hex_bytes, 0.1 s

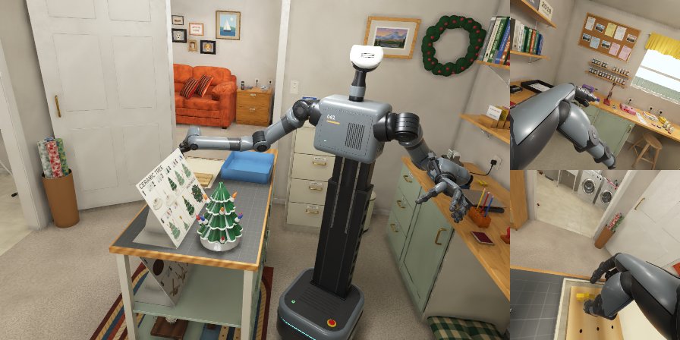R -384 742 1634, -1 99 -13, -84 7 54, 20, tips 17 21 124, 26 71 125, 6 44 75, -13 40 66. L 607 498 899, -75 46 -48, -43 22 88, 96, tips 17 13 122, 29 -106 123, 6 -107 125, -18 -107 121. Base. Camera 836, 2 41 91, 100 -5 0

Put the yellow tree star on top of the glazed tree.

7F3812867800800800CF280381A809800800800800800800800800800800800800800800800000800800800800800800800800800800800800800800800
